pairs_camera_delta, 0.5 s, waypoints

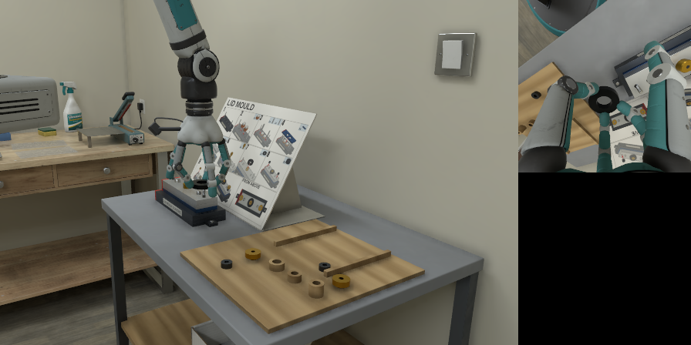R -131 18 1052, -1 97 26, 77 -16 62, 42, tips 0 -28 146, 89 -29 145, 17 24 146, -18 25 146, -89 -29 145. Base. Camera 413, 1 -97 -26

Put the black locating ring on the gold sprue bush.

position x=-48 y=-27 z=+122 rotation rx=+0.3 ry=-2.9 rz=-1.0 grip=-15 thumb thumb_x=+0 thumb_y=+12 thumb_z=-5 index index_x=+0 index_y=+0 index_z=+0 middle middle_x=-7 middle_y=-8 middle_z=-4 ring ring_x=+7 ring_y=-9 ring_z=-4 little little_x=+1 little_y=+0 little_z=+0 | base forward=+0 left=+0 turn_left=+0.0
